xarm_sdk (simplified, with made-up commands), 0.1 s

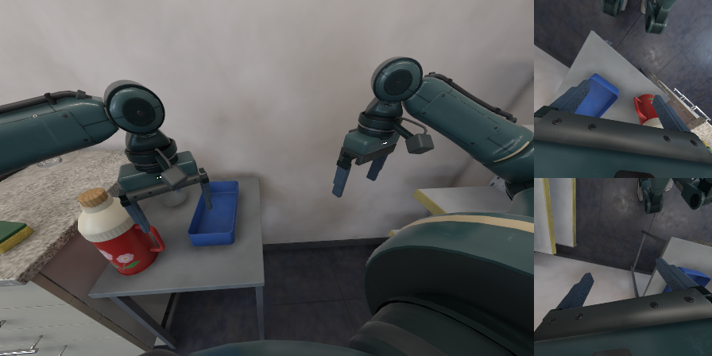R 286 -386 312, 0 0 -100, 0 100 0, 110. L 416 -16 288, 0 0 -100, 0 100 0, 110. Base. Head -30 36. Camera 105 -44 559, 70 -41 -58, -50 -87 0
right.set_servo_cartesian([285.6, -386.4, 311.9, 179.9, 0.1, -180.0])
right.set_gripper_position(850)
left.set_servo_cartesian([416.2, -15.5, 287.6, 179.9, 0.0, -180.0])
left.set_gripper_position(850)
base.move(0.0, 0.0, 0.0)
head.move(-30.1, 35.6)

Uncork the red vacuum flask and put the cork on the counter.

right.set_servo_cartesian([285.7, -386.2, 312.0, 180.0, 0.0, -180.0])
left.set_servo_cartesian([416.3, -15.3, 287.6, 180.0, 0.0, -180.0])
base.move(18.5, 31.0, -5.2)
